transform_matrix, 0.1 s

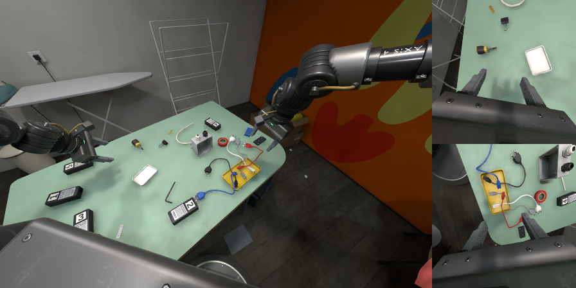R 552 -54 224, 10 21 -97, 58 78 23, 74. L 401 555 160, 53 -7 -85, -64 -68 -35, 74. Base. Head 14 46. Camera 128 21 611, 68 17 -72, 24 -97 0
right matrix: -0.809 0.579 0.103 0.552 0.587 0.782 0.209 -0.054 0.040 0.229 -0.973 0.224; gripper: 0.074
left matrix: 0.553 -0.644 0.528 0.401 -0.730 -0.681 -0.066 0.555 0.402 -0.349 -0.847 0.160; gripper: 0.074
base: 0.000 0.000 0.000
head: 0.244 0.801

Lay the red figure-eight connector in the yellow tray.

right matrix: -0.809 0.575 0.117 0.533 0.584 0.770 0.255 -0.099 0.057 0.275 -0.960 0.229
left matrix: 0.554 -0.644 0.528 0.401 -0.730 -0.681 -0.065 0.555 0.401 -0.350 -0.847 0.160
head: 0.242 0.802
